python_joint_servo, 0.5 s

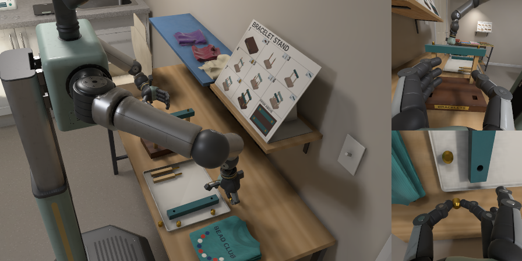R joints 84 52 -120 99 -47 -15 43, 512 -304 50, 18 4 -98, -2 100 3, 12, tips 0 -16 144, 23 81 144, 0 13 146, -23 77 145. L joints 20 66 -59 84 -30 70 111, 406 242 163, 7 -100 0, -100 -7 0, 59, tips 0 39 145, 23 -38 147, 0 -38 147, -23 -37 147. Torso joints 845. Base. Camera -17 -1105 1113, 33 72 -61, 92 -39 3
right.servo_j([1.459, 0.907, -2.097, 1.735, -0.813, -0.264, 0.750])
right.gripper.move(0.012)
right.move_thumb(0.000, -0.016, 0.144)
right.move_index(0.023, 0.081, 0.144)
right.move_middle(0.000, 0.013, 0.146)
right.move_ring(-0.023, 0.077, 0.145)
left.servo_j([0.355, 1.146, -1.026, 1.462, -0.516, 1.217, 1.930])
left.gripper.move(0.059)
left.move_thumb(0.000, 0.039, 0.145)
left.move_index(0.023, -0.038, 0.147)
left.move_middle(0.000, -0.038, 0.147)
left.move_ring(-0.023, -0.037, 0.147)
torso.move(0.845)
base.move(0.000, 0.000, 0.000)

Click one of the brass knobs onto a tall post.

right.servo_j([1.474, 0.916, -2.089, 1.753, -0.835, -0.261, 0.759])
right.gripper.move(0.000)
right.move_thumb(0.000, -0.004, 0.140)
right.move_index(0.023, 0.080, 0.144)
right.move_middle(0.000, -0.006, 0.137)
right.move_ring(-0.023, 0.078, 0.145)
left.gripper.move(0.060)
left.move_ring(-0.023, -0.038, 0.147)
